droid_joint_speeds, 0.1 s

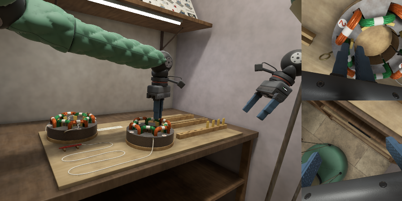R joints -24 22 -3 141 41 -86 -35, 413 -193 995, 27 47 -84, 86 -51 0, 110. L joints 58 37 -89 109 60 -82 -71, 629 71 943, 0 0 -100, -56 83 0, 13. Torso joints 930. Base. Camera -12 406 1115, 89 -42 -15, -42 -91 6

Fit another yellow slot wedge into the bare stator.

[0.00, 0.00, 0.00, 0.00, 0.00, 0.00, 0.00, 0.00, 0.00, -0.06, 0.05, 0.01, 0.01, -0.07, 0.21, 0.89, 0.000, 0.000, 0.000, 0.00]
